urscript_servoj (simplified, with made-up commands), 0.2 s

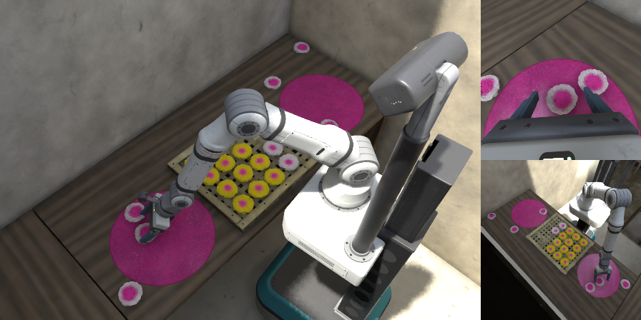R joints -45 48 108 4 -15 -4, 517 458 56, 45 43 -78, 70 -71 1, 89. Torso joints 544. Base. Camera -155 822 1360, 36 -47 -80, -79 -62 1
servoj([-0.7932, 0.8389, 1.8836, 0.0774, -0.2550, -0.0693])
rq_move(48)
set_torso([0.544])
set_base([0.000, 0.000, 0.0000])

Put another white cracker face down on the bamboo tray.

servoj([-0.7923, 0.9037, 1.9196, 0.0354, -0.4718, -0.0242])
rq_move(55)
